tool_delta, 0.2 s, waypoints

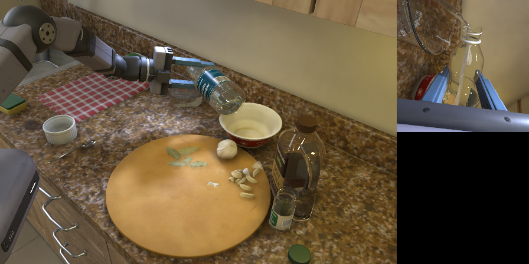R 34 503 929, 96 19 19, 17 -98 10, 53. Camera 655, 1 61 79, 100 -1 0

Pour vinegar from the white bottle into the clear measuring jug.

R500501499500500499490
